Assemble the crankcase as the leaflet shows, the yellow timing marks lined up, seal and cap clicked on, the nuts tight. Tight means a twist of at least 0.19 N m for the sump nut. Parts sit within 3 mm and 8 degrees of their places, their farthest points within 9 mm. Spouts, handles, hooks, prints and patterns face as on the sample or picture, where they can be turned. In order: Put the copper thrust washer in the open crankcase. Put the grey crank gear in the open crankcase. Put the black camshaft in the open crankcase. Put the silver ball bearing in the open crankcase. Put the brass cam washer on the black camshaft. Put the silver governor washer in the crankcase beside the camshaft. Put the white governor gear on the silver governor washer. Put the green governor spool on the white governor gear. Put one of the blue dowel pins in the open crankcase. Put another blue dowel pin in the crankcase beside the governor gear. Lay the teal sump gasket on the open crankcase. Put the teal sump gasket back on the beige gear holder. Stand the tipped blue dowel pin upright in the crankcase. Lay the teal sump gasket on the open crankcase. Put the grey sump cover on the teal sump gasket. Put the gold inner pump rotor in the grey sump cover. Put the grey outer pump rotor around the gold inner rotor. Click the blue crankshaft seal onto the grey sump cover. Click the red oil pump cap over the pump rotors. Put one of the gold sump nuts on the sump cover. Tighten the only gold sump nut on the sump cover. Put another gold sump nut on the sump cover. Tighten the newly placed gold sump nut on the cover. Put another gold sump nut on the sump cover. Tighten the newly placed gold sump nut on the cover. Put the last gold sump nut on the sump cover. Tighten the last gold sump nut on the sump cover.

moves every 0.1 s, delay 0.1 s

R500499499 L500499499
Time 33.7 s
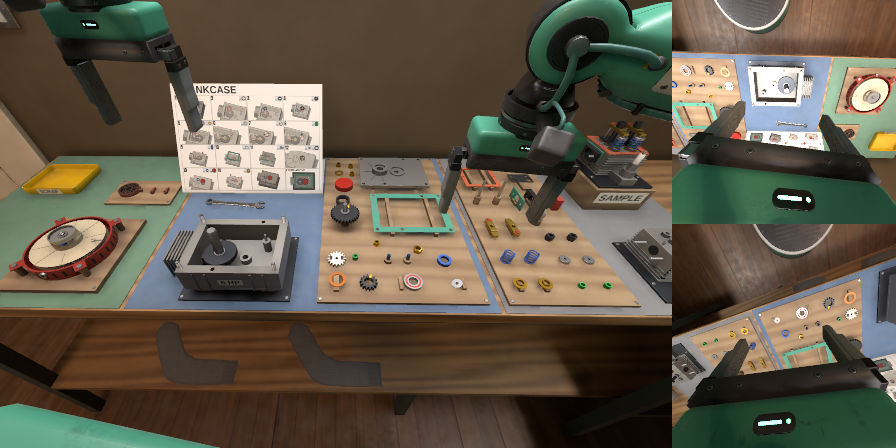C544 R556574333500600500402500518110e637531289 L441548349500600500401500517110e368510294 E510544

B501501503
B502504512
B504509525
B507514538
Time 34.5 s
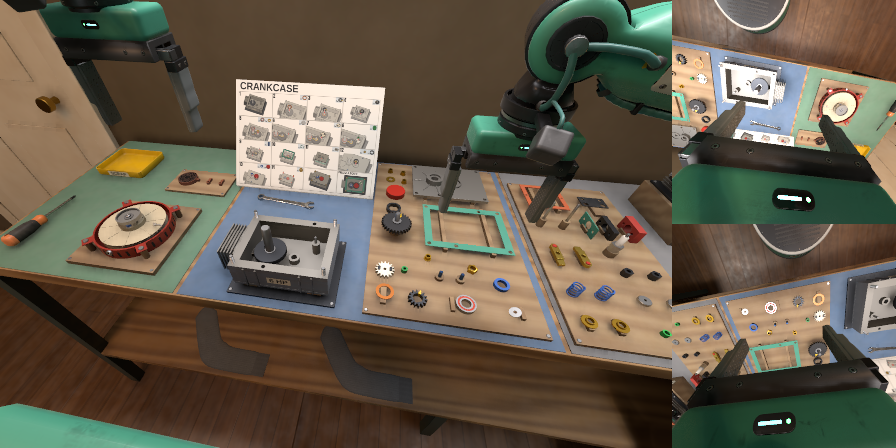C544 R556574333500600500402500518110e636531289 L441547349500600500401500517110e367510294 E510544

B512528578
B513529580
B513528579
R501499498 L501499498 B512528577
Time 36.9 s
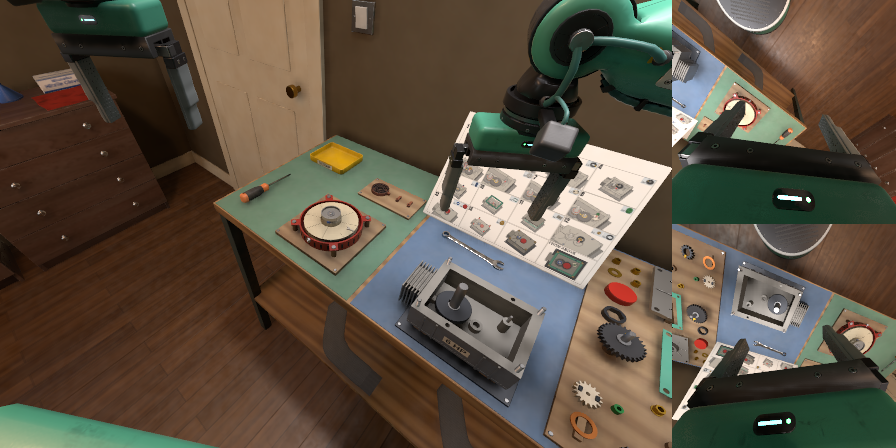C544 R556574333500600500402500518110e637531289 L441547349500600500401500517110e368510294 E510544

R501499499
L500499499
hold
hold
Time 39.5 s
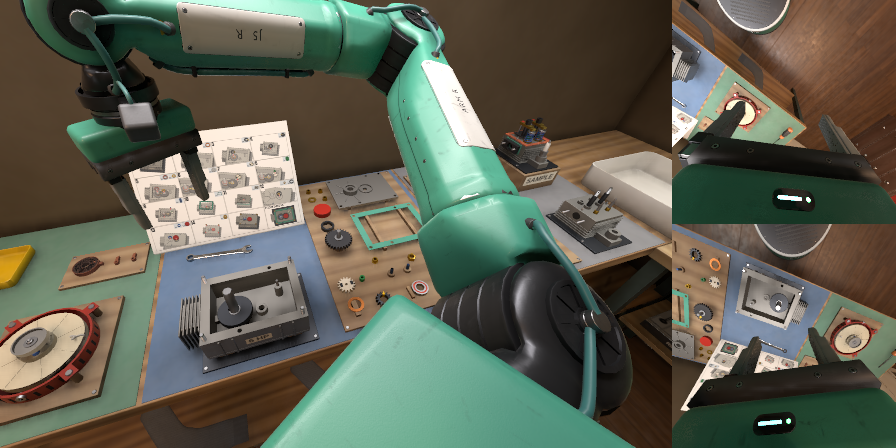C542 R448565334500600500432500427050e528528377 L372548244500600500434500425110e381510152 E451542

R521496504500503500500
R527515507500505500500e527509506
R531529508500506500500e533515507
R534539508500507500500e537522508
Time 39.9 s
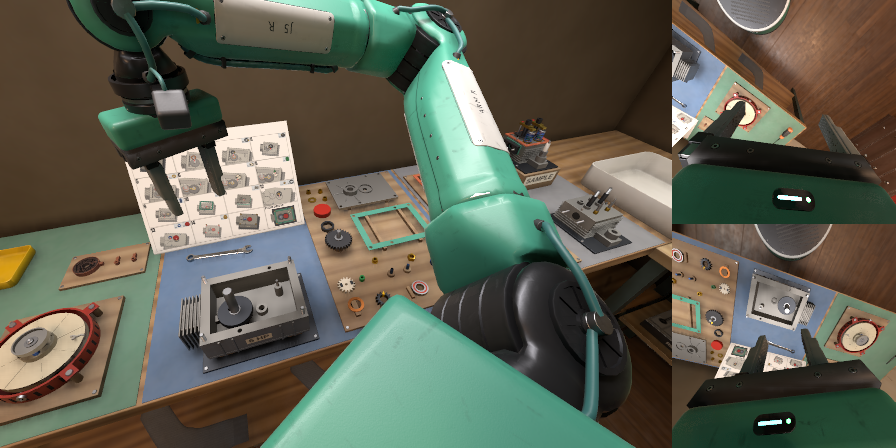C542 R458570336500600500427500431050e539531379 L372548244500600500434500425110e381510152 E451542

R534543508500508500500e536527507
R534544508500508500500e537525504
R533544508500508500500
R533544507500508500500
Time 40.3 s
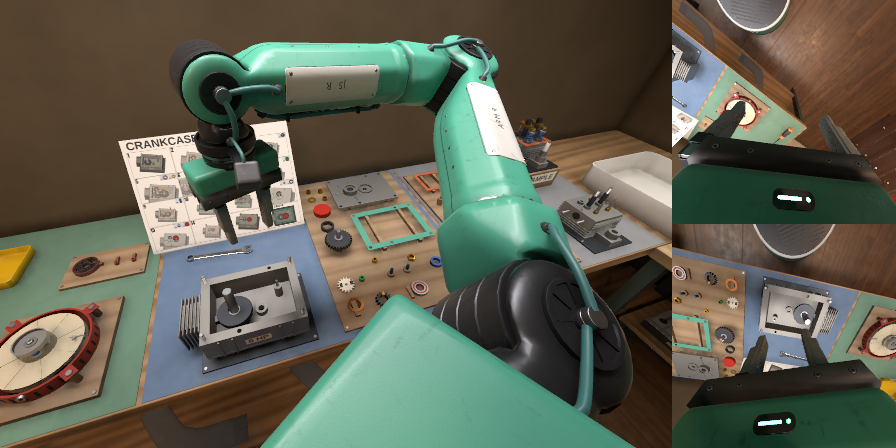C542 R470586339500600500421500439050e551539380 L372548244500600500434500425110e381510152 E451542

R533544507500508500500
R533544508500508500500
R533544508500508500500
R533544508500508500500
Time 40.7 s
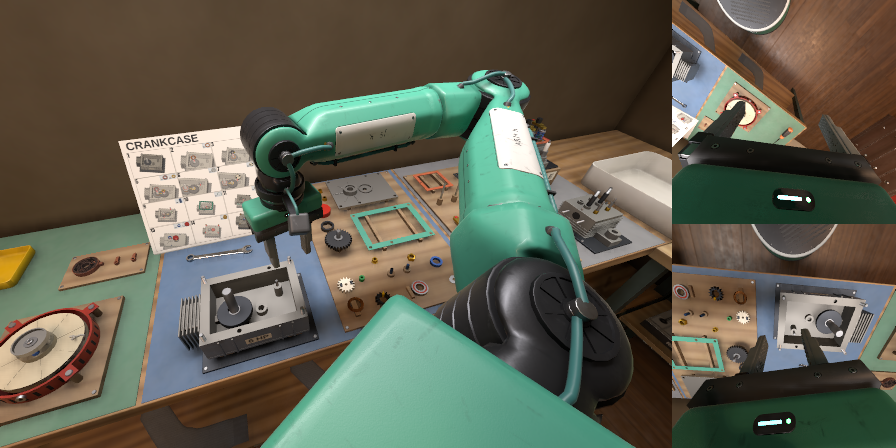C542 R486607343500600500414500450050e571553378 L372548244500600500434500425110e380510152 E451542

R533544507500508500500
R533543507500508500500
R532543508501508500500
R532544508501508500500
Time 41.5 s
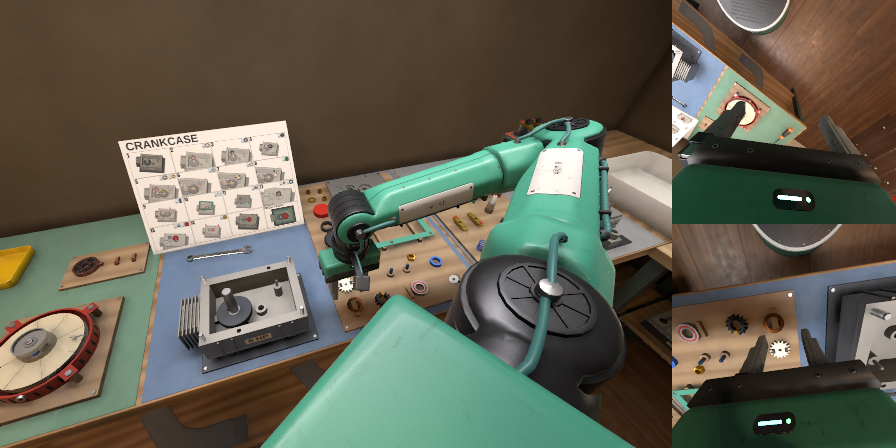C542 R511643349500600500405500469050e600565364 L372548244500600500434500425110e380510152 E451542

R509511502500502500500
R503504500
R501501499
hold
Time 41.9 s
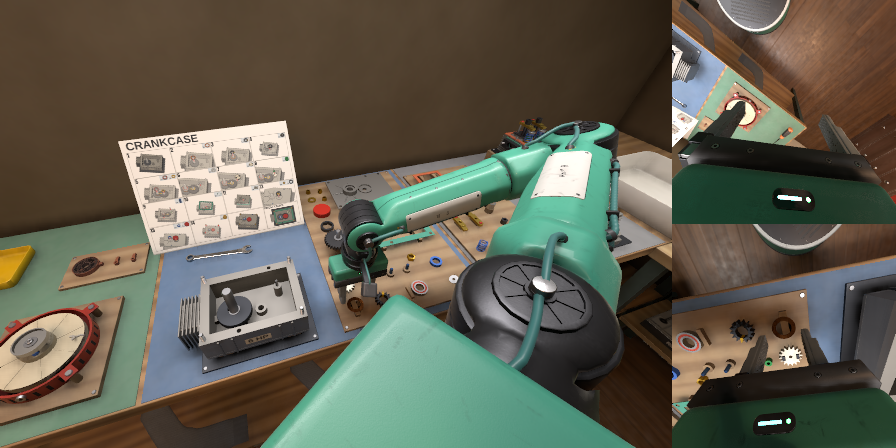C542 R513646349500600500404500471050e602565362 L372548244500600500434500425110e380510152 E451542

hold
hold
hold
R501498499
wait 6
R501506496
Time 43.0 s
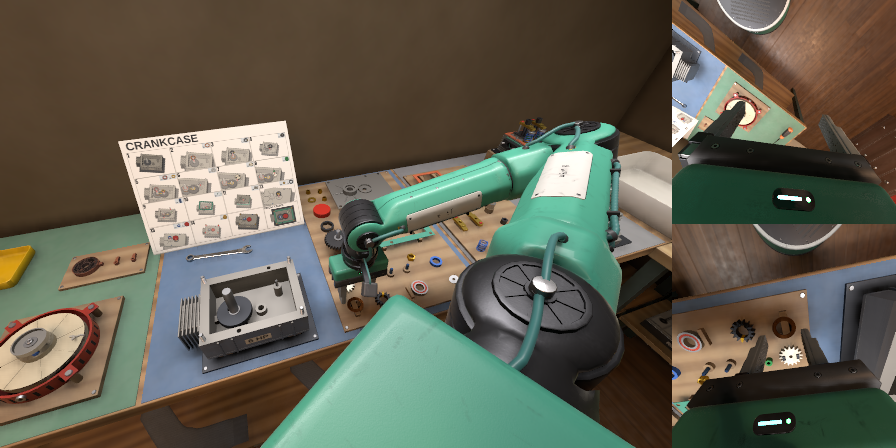C542 R513646349500600500404500471050e602565362 L372548244500600500434500425110e380510152 E451542

R501512494
R501513494
R501509497
R501505498
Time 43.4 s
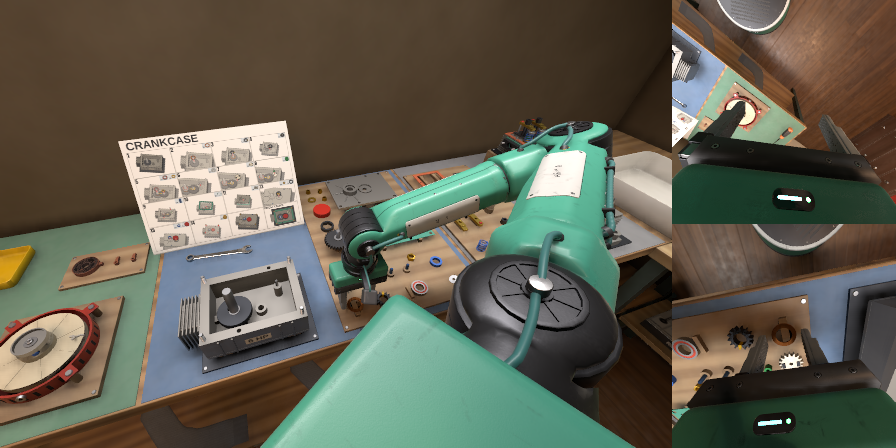C542 R514650348500600500404500471050e600565363 L372548244500600500434500425110e380510152 E451542

hold
hold
hold
R501499500500501500460
R501499500500501500460
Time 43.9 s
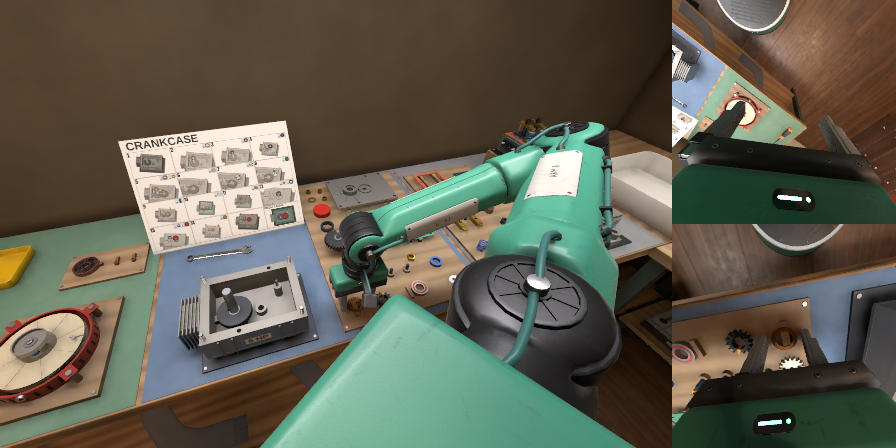C542 R514651348500600500404500471050e600565363 L372548244500600500434500425110e380510152 E451542

R500499499500500500460
R500499499501500500490
R500499499501500500490
R501499499500500500490
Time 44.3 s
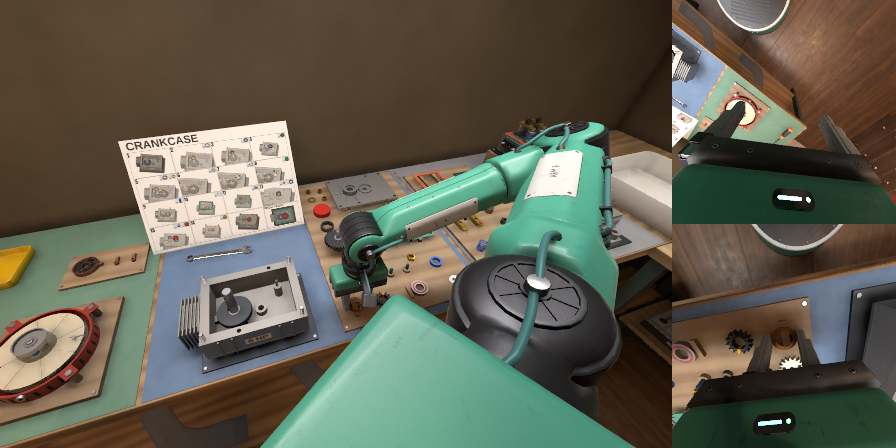C542 R514651348500600500404500472037e600565364 L372548244500600500434500425110e380510152 E451542

hold
hold
hold
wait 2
R498492499500501500500
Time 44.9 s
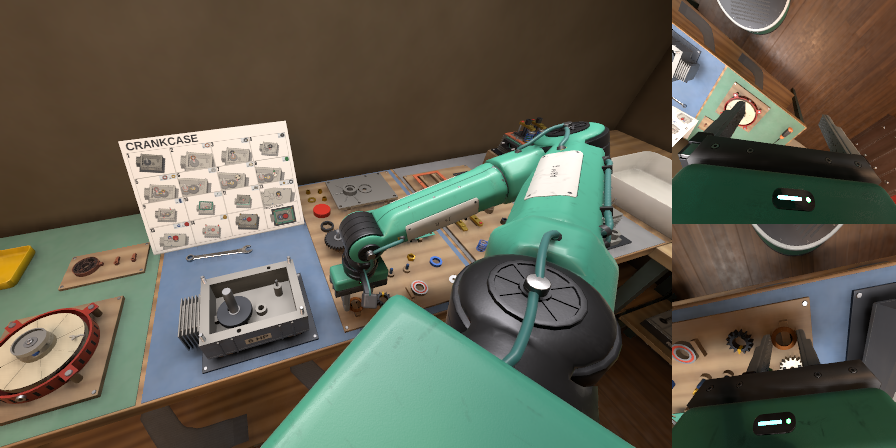C542 R514651348500600500404500472037e600565363 L372548244500600500434500425110e380510152 E451542

R496483499500502500500
R491472498500507500500
R485465497500512500500
R474465495500515500500e474494519
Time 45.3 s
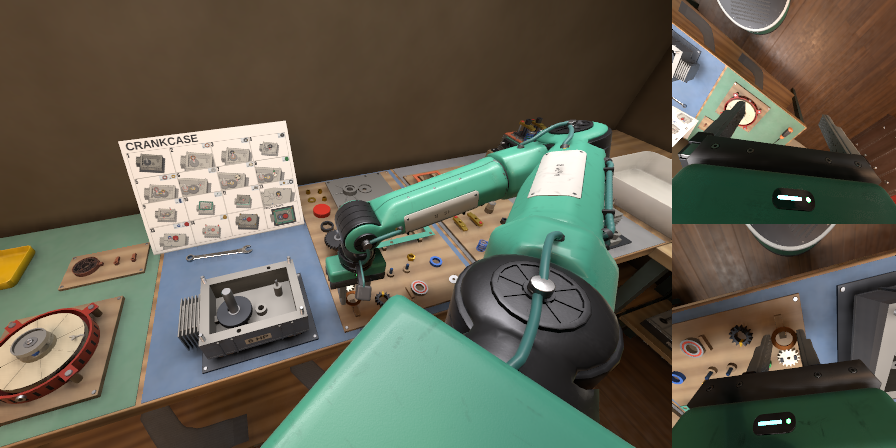C542 R511643347500600500402500478037e600565364 L372548244500600500434500425110e380510152 E451542

R463468493500517500500e458491527 Le500498501
R456473492500517500500e446490529
R452477492500518500500e441490528
R451480491500518500500
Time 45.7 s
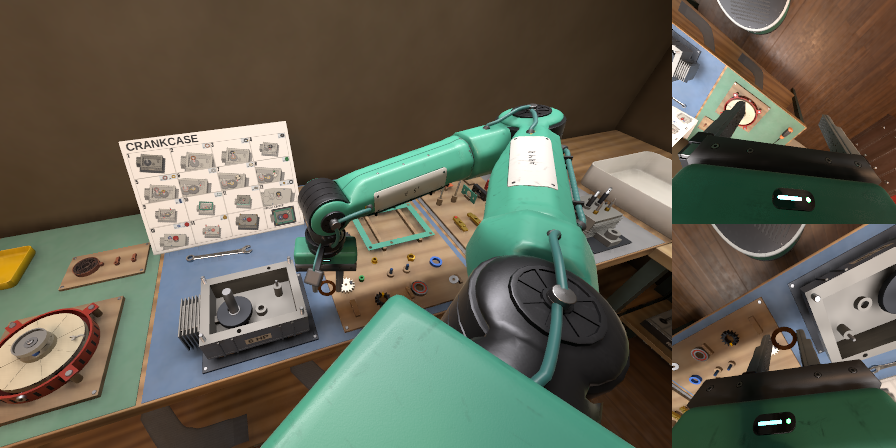C542 R493629345500600500400500506037e579561376 L372548244500600500434500425110e381510152 E451542

R451481491500518500500
R451483491500517501500
R450484491500517501500
R449486491500518501500e442490507
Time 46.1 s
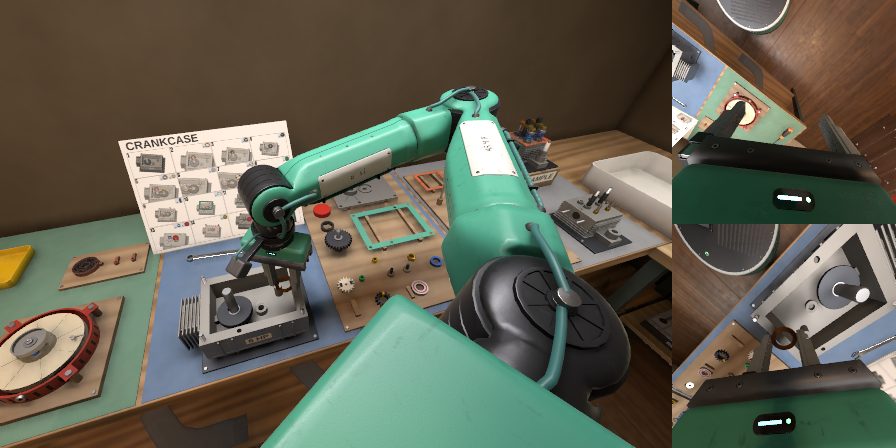C542 R474623342500600500404500528037e560557382 L372548244500600500434500425110e381510152 E451542

R451490492500517501500e446489503
R457495493500515501500e453494500
R465500494500512500500
R477502496500508500500
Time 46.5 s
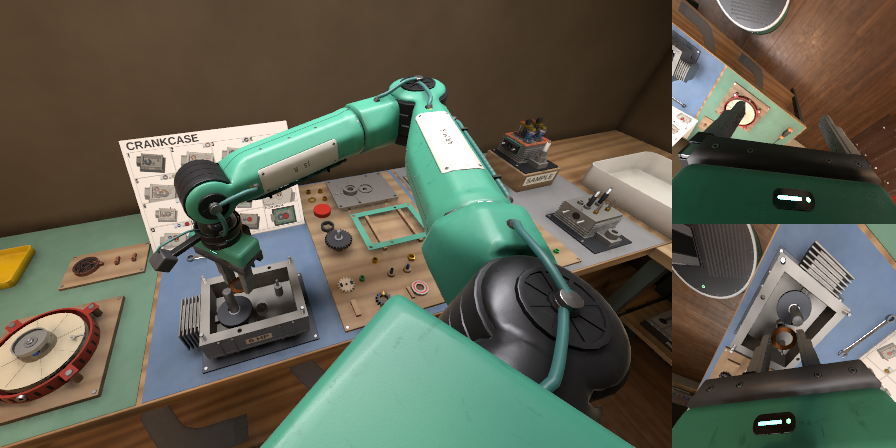C542 R455620339500600500413500550037e538554384 L372548244500600500434500425110e381510152 E451542

R488502498500505501500
R496501499
hold
hold
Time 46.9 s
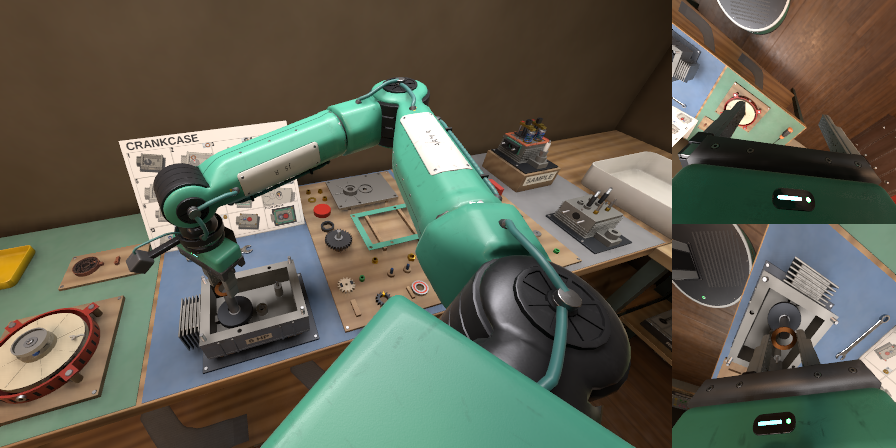C542 R449621338500600500416500555037e530554383 L372548243500600500434500425110e381510152 E451542

hold
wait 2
R502499500
hold
hold
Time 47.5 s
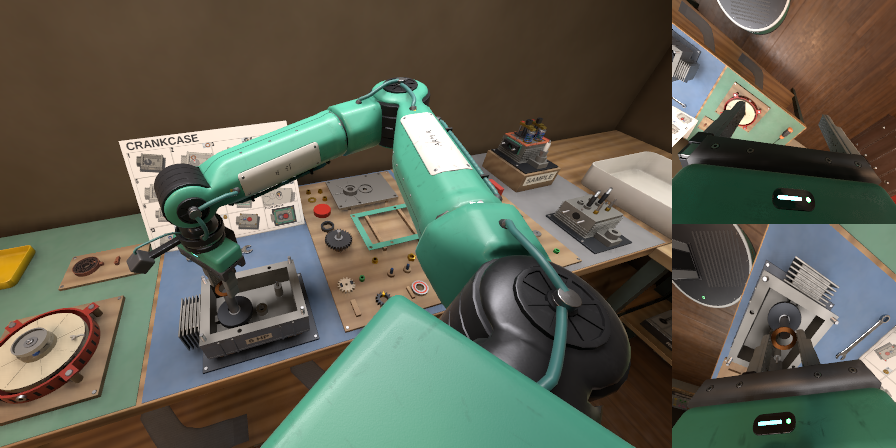C542 R450621338500600500416500555037e530554383 L372548244500600500434500425110e381510152 E451542

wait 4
R500502500
R499505500
R499508499
R500510499
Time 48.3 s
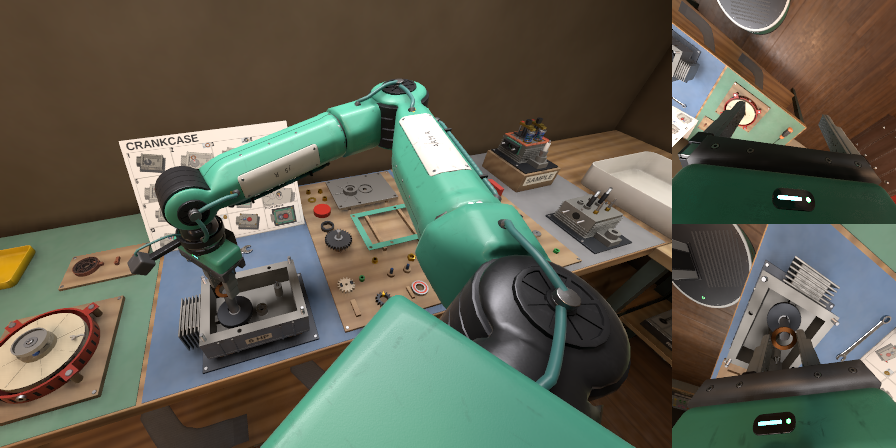C542 R449623338500600500416500555037e530555383 L372548244500600500434500425110e381510152 E451542

R501514500
R501517500
R501520499
R501521499
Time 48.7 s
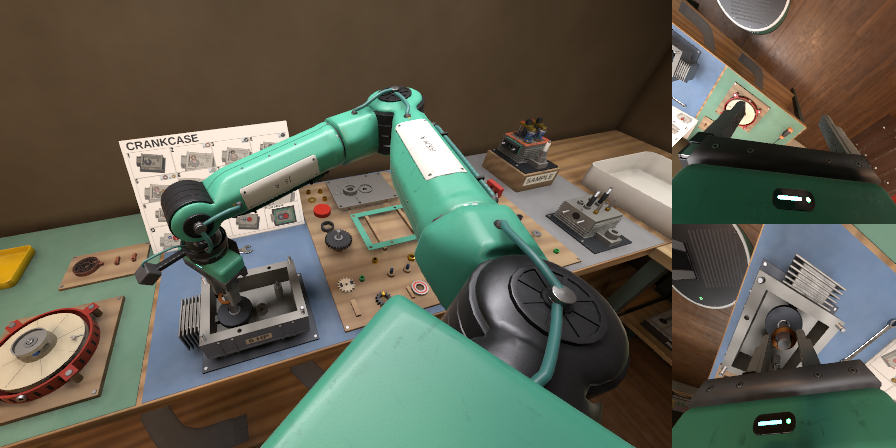C542 R449630338500600500416500555037e529559383 L372548244500600500434500425110e381510152 E451542

R501520500
R501516500500500500500
R501512500
R501507499
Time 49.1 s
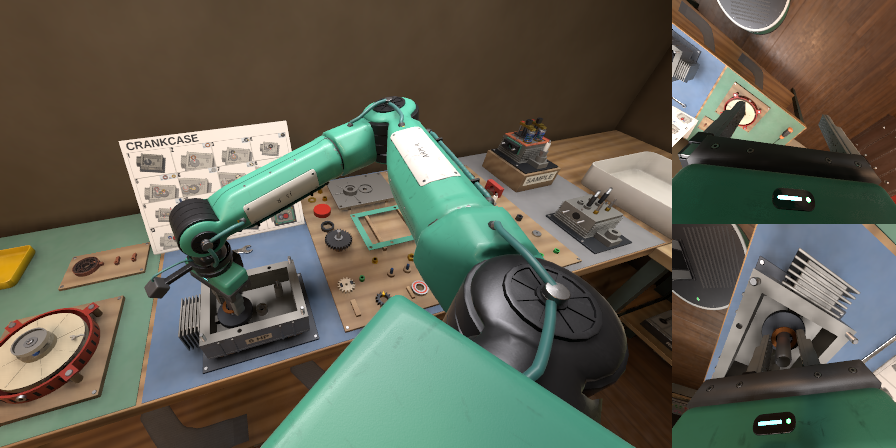C542 R449637338500600500416500555037e528562383 L372548244500600500434500425110e381510152 E451542

R502505500
R502505500e499500500
R502505500
R501504500
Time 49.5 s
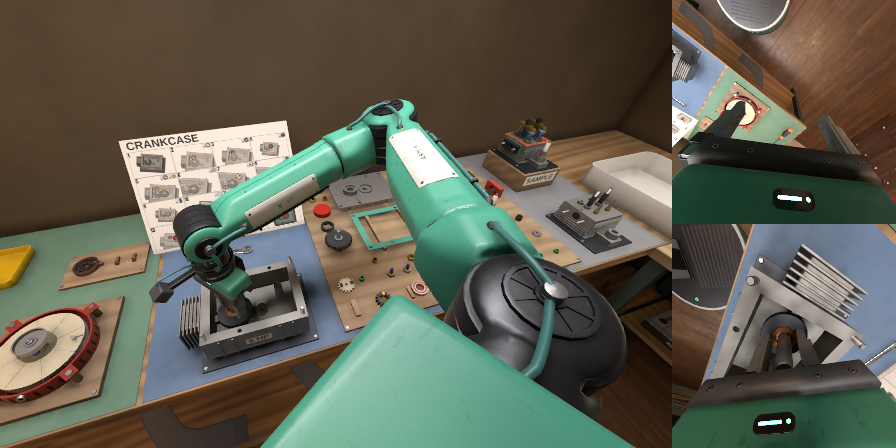C542 R449640338500600500416500555037e528563383 L372548244500600500434500425110e381510152 E451542

hold
hold
hold
R501499499500500500513
hold
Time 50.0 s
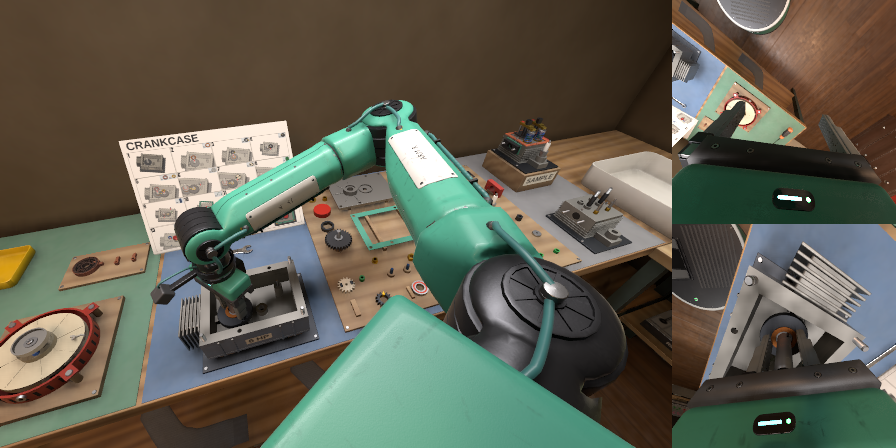C542 R449640339500600500416500555037e528564383 L372548244500600500434500425110e381510152 E451542

hold
hold
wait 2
R501492500
R502482500
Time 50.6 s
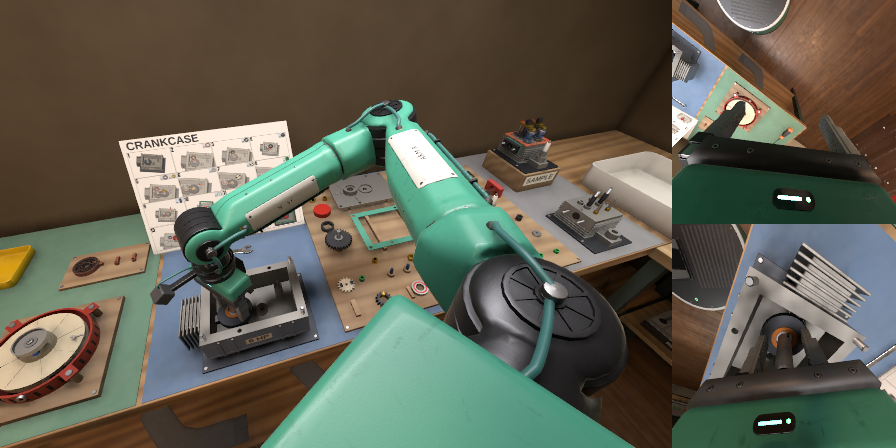C542 R450640338500600500416500555050e528563383 L372548244500600500434500425110e381510152 E451542

R504469500500502500500
R506460500500505500500
R511455501500508500500
R516457502500510500500e518479500
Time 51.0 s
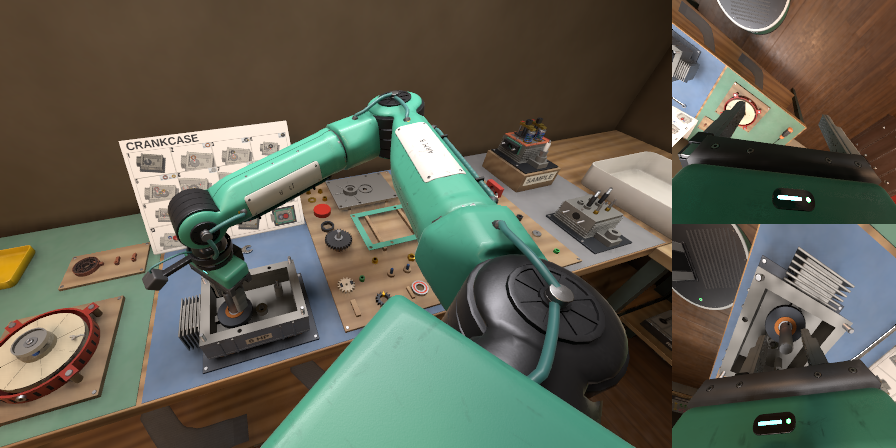C542 R451629338500600500418500557050e531559383 L372548244500600500434500425110e381510152 E451542

R526469504500511500500e527485500
R536484506500511500500e538494500
R545501508500511500500e548504499
R550512509500512499500e553509497
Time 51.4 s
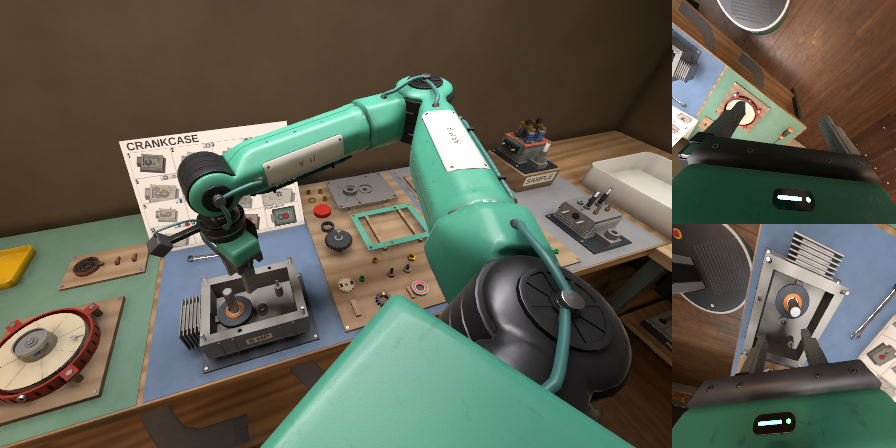C542 R460616340500600500428500569050e543553384 L372548244500600500434500425110e381510152 E451542

R551518508500512499500
R550521507500512500500
R549522508500512500500
R548522508500513499500
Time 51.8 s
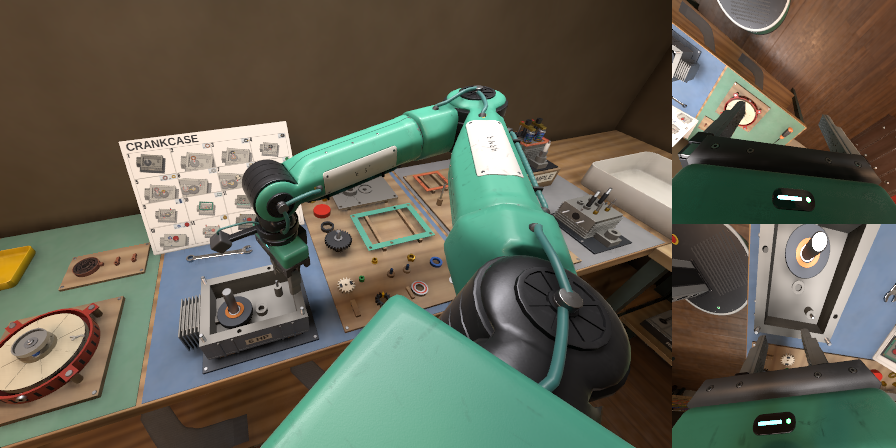C542 R484625344500600500443500582050e572559379 L372548244500600500434500425110e381510152 E451542

R549521508500513499500
R549521507500513500500
R549521508501512500500
R549522508501512500500
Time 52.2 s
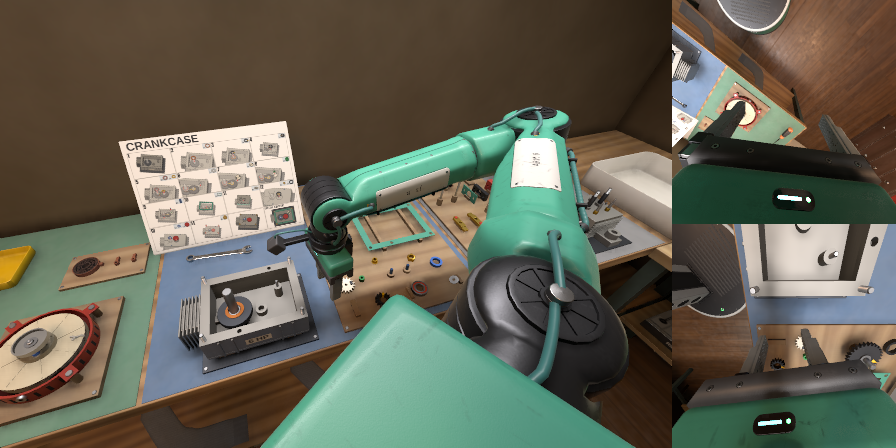C542 R504634347500600500459500591050e596564367 L372548244500600500434500425110e380510152 E451542

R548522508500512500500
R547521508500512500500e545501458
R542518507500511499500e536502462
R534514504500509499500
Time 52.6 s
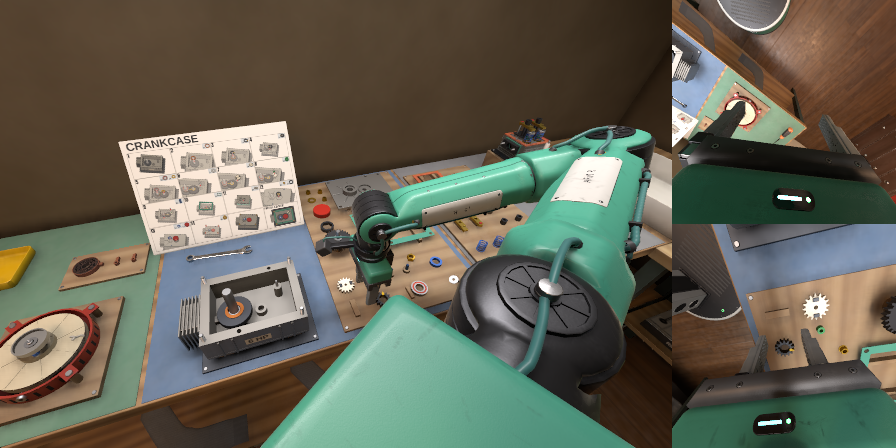C542 R524643351500600500475500597050e615564350 L372548244500600500434500425110e380510152 E451542

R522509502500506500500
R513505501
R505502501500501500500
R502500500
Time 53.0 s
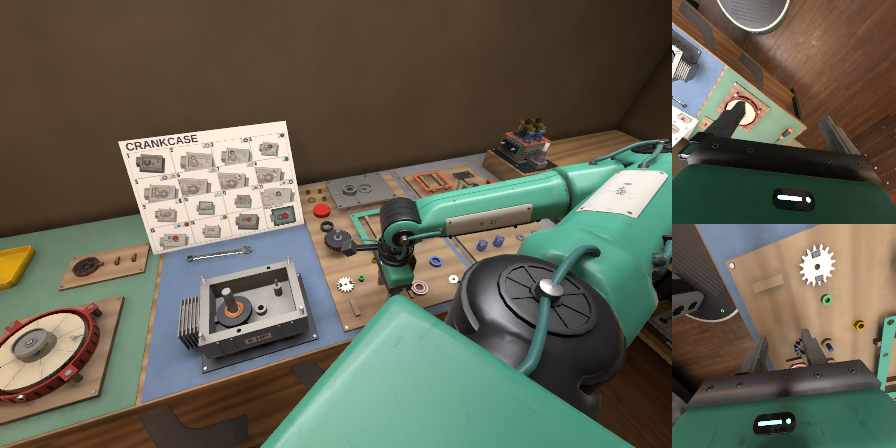C542 R532647352500600500482500598050e620564343 L372548244500600500434500425110e380510153 E451542

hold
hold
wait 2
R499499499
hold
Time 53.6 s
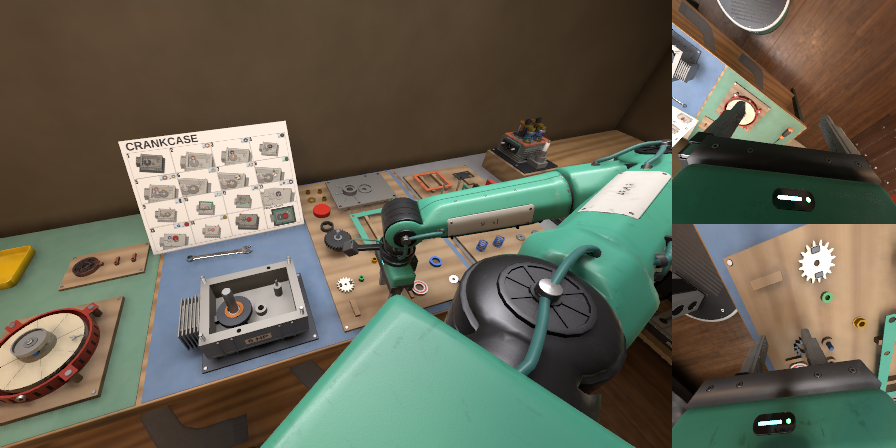C542 R532647352500600499483501598050e620564344 L372548244500600500434500425110e380510152 E451542

hold
hold
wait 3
R501494500501502500500
R502489500501505500500
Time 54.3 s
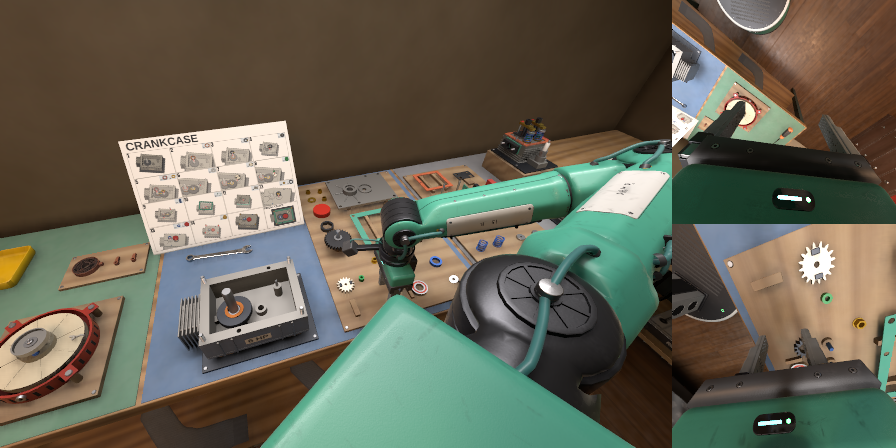C542 R532646352500600500483500599050e620564344 L372548244500600500434500425110e380510152 E451542

R503489501500510500500
R505493503500515500500
R506497504500518500500
R506499505500519500500
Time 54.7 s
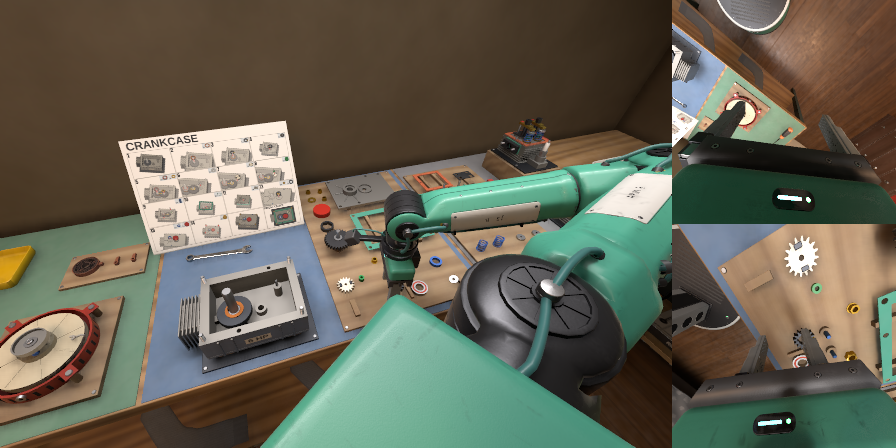C542 R533643353500600500503500600050e622564341 L372548244500600500434500425110e380510153 E451542

R506501505500519500500e504504494
R507502505500518500500
R507502505500518500500
R507503505500518500500
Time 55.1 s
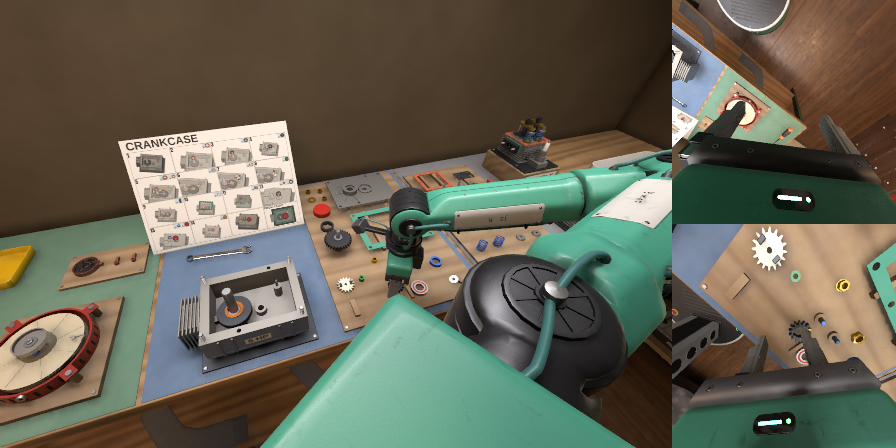C542 R536644356500600500530500596050e624565338 L372548244500600500434500425110e380510153 E451542

R506503505501518500500
R506503505501518500500
R507503505500518500500
R507503504500518500500e503503495
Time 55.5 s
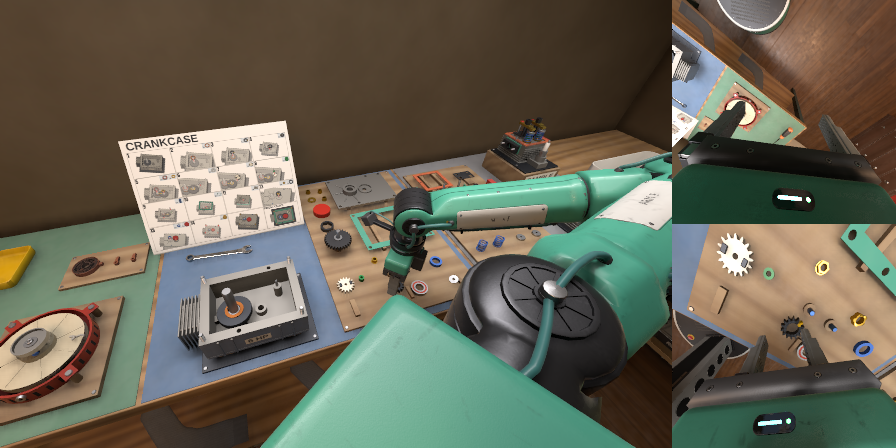C542 R539645358500600500554500584050e625564336 L372548244500600500434500425110e380510153 E451542

R506503504500517500500
R504502504500514500500
R503501502500508500500
hold
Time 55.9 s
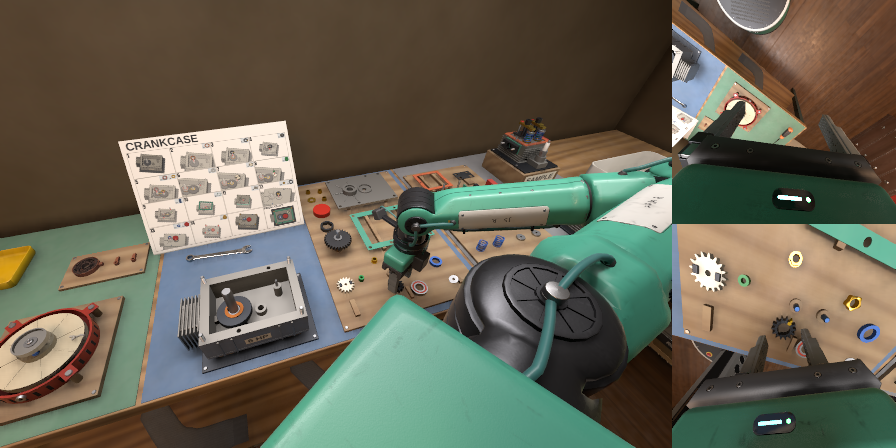C542 R540647360500600500569500572050e626565335 L372548244500600500434500425110e380510152 E451542

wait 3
R500499499
hold
hold
R498506501
R496512502
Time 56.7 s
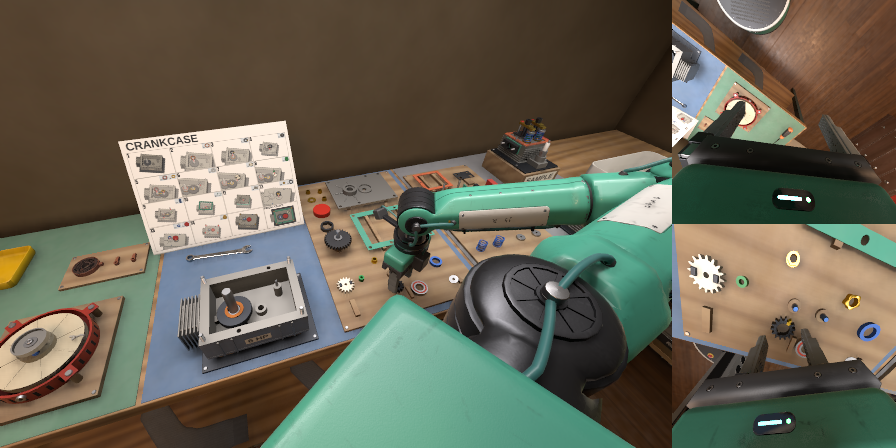C542 R540648360500600500569500572050e625565336 L372548244500600500434500425110e380510153 E451542

R497514502
R499510501
R500505499
hold
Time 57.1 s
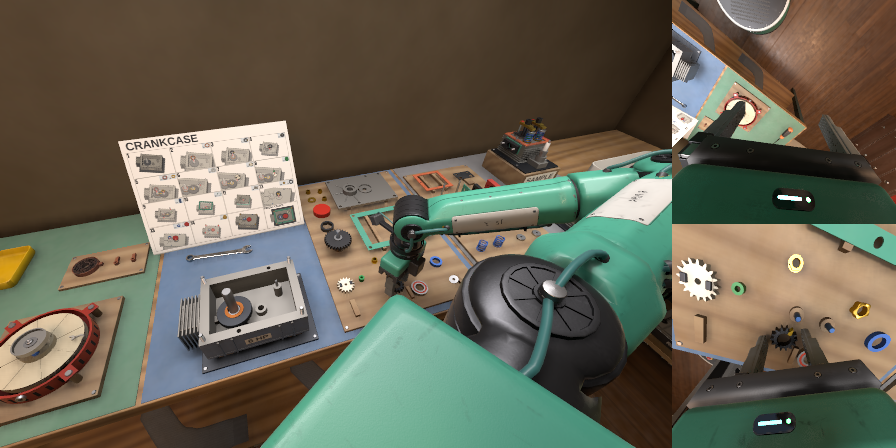C542 R539652361501600500569500572050e623564339 L372548244500600500434500425110e380510152 E451542

hold
hold
R500499499500500500460
R501499499500500500460
R501499499500500500461
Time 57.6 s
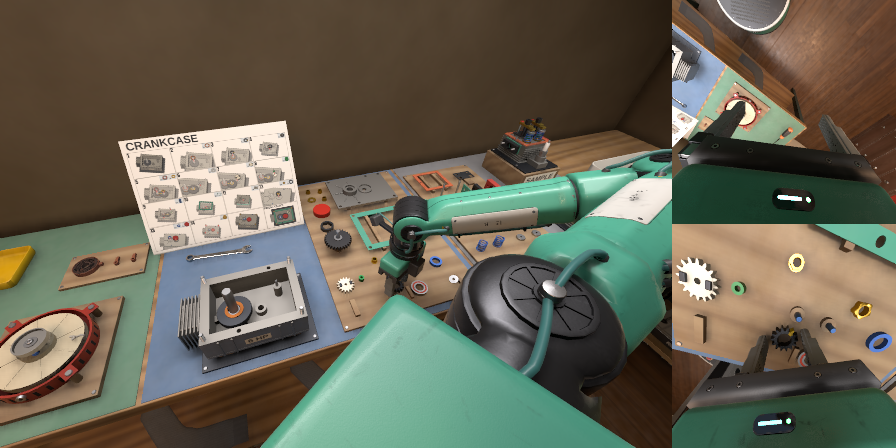C542 R539652361500600500569500572037e623564339 L372548244500600500434500425110e380510152 E451542

hold
hold
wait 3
R498491499500502500500
R495482498500504500500
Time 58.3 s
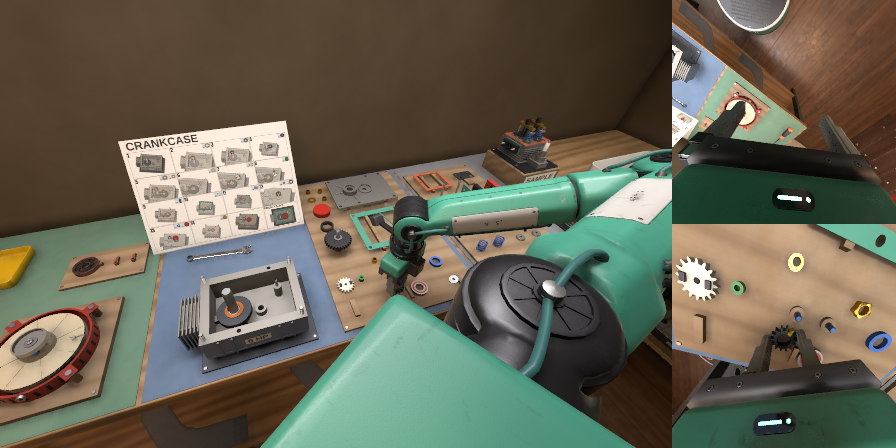C542 R539651361500600500570500571037e623564339 L372548244500600500434500425110e380510152 E451542

R491471497501508500500e502505498
R485464495501512500500e497507504
R472464491500515500500
R460469488499517500500
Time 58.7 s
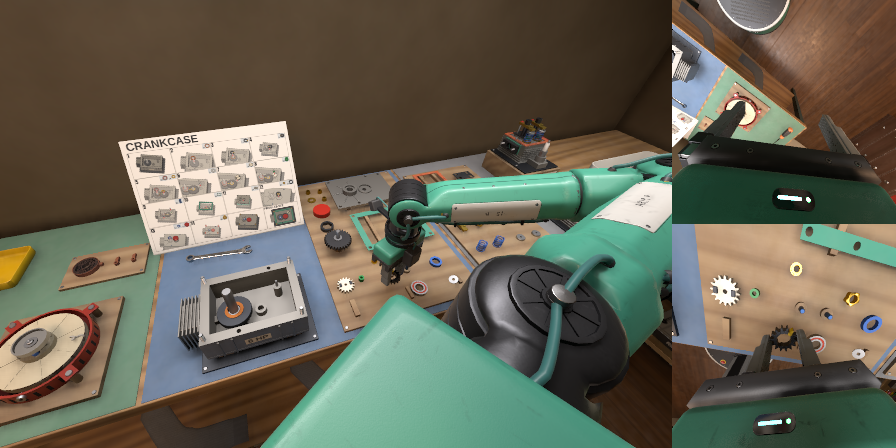C542 R532638359500600501580500559037e621566342 L372548244500600500434500425110e380510153 E451542

R452476487500518500500
R450482487500518500500
R448485486500518500500
R448486485500519501500
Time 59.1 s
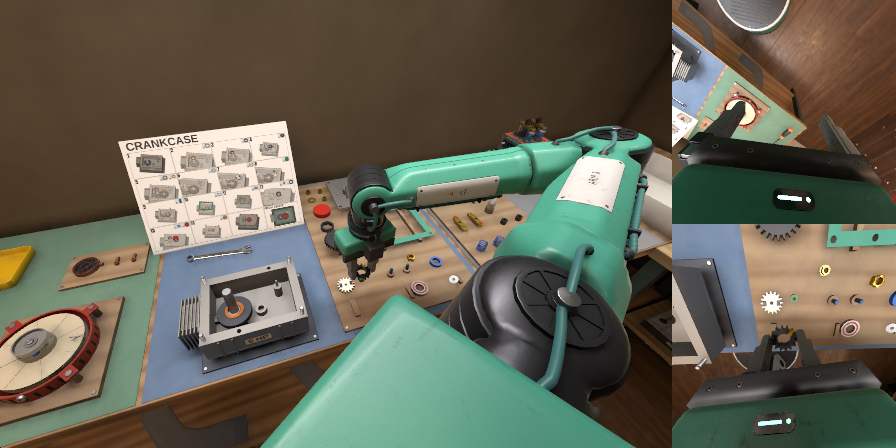C542 R511630354501600500593499537037e602563362 L372548244500600500434500425110e380510152 E451542

R448487485500519501500
R449487485499519501500e436487533
R448487485499518500500
R448486486500518500500
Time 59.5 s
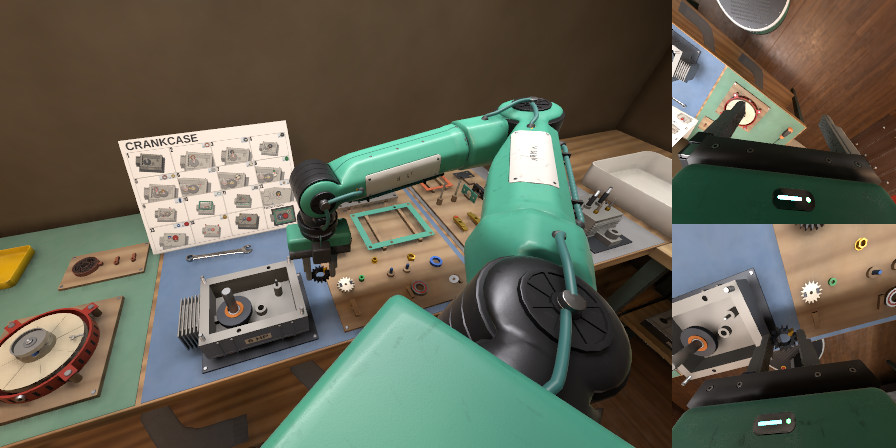C542 R489624348501600500599499510037e576557377 L372547244500600500434500425110e381510152 E451542

R447487485500519501500
R448488485500519501500
R448490485500519501500
R448493486500518500500
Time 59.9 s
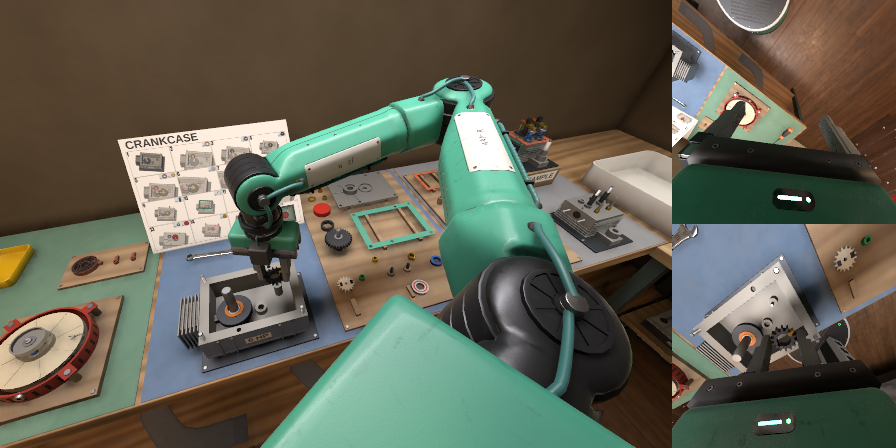C542 R467619343501600500599500483037e549553383 L372547244500600500434500425110e381510152 E451542

R454498487500516500500e445493501
R462502490500513501500
R476503493500509501500
R488503496500505501500
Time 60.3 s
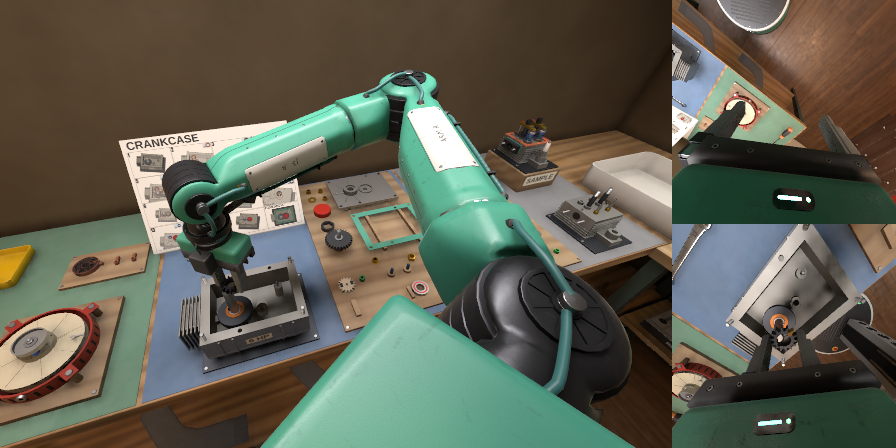C542 R451620339501600500594499465037e531552383 L372548244500600500434500425110e381510152 E451542

R496501498
hold
hold
hold
hold
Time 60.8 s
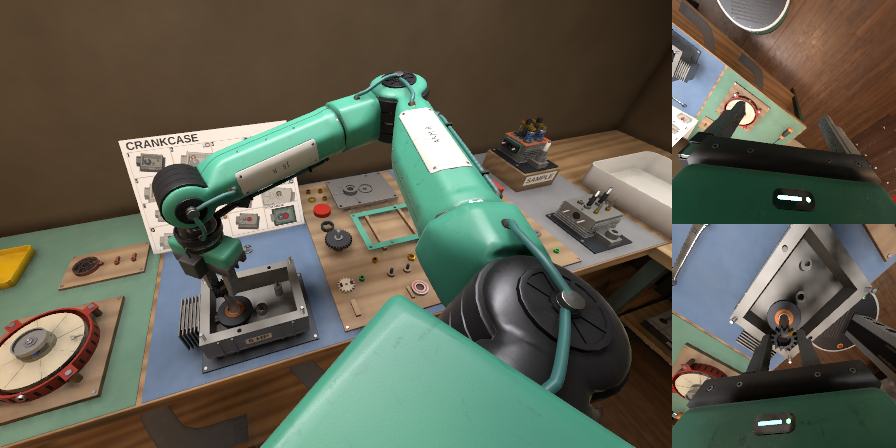C542 R449621338500600500593500463037e529552383 L372548244500600500434500425110e381510152 E451542

hold
R502500501
hold
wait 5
R501502500
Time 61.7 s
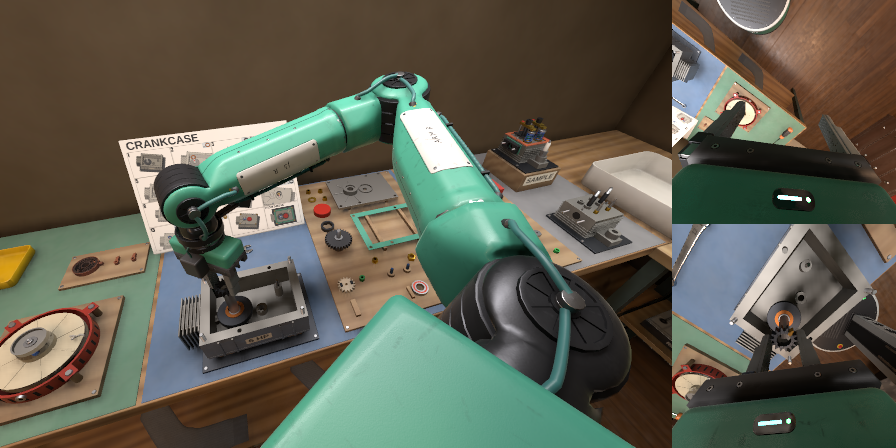C542 R449621339500600500593500463037e530552383 L372548244500600500434500425110e381510152 E451542

R501504500
R501506500
R501505500
hold
